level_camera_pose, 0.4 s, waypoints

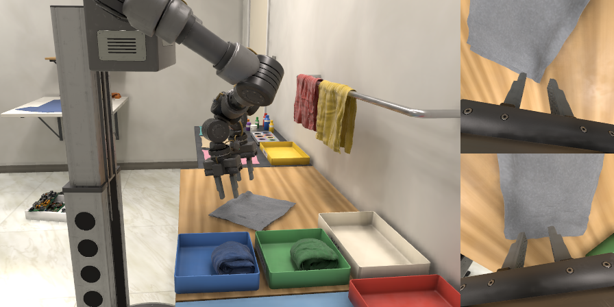R 0 461 1134, 21 98 -6, 92 -21 -33, 36. L 57 461 1299, 19 98 -9, -92 21 33, 36. Base. Camera 537, 0 28 96, 100 -1 0
R500615533521598494592479467036 L514615575519598491408521533036 B500500500

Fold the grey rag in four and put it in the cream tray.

R510614531517599503598483495040 L512614572516599495401516504040
